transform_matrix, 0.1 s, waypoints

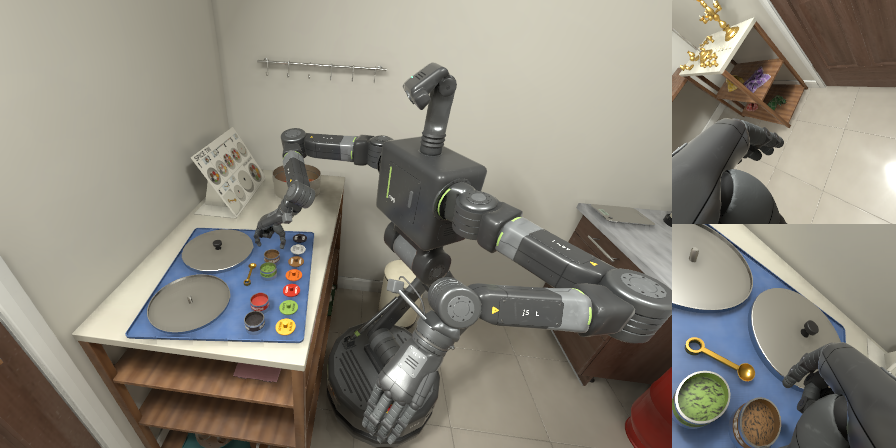R 439 -190 86, 0 0 -100, 86 -51 0, 42, tips 15 8 124, 15 86 125, 6 44 74, -10 40 66, -22 39 60. L 378 453 167, 0 0 -100, -94 -34 0, 96, tips 15 12 123, 21 -106 124, 4 -106 125, -13 -107 122, -28 -104 102. Base. Camera 620 681 747, -37 -75 -55, -91 41 5
right matrix: 0.513 0.858 0.001 0.439 0.858 -0.513 -0.004 -0.190 -0.003 0.003 -1.000 0.086; gripper: 0.042; thumb: 0.015 0.008 0.124; index: 0.015 0.086 0.125; middle: 0.006 0.044 0.074; ring: -0.010 0.040 0.066; little: -0.022 0.039 0.060
left matrix: 0.338 -0.941 0.000 0.378 -0.941 -0.338 -0.004 0.453 0.004 0.002 -1.000 0.167; gripper: 0.096; thumb: 0.015 0.012 0.123; index: 0.021 -0.106 0.124; middle: 0.004 -0.106 0.125; ring: -0.013 -0.107 0.122; little: -0.028 -0.104 0.102
base: 0.000 0.000 0.000

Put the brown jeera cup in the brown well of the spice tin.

right matrix: 0.512 0.859 -0.006 0.439 0.859 -0.512 -0.011 -0.191 -0.013 0.001 -1.000 0.081; thumb: 0.016 0.007 0.124; little: -0.021 0.039 0.060
left matrix: 0.338 -0.941 0.001 0.378 -0.941 -0.338 -0.004 0.453 0.004 0.000 -1.000 0.167
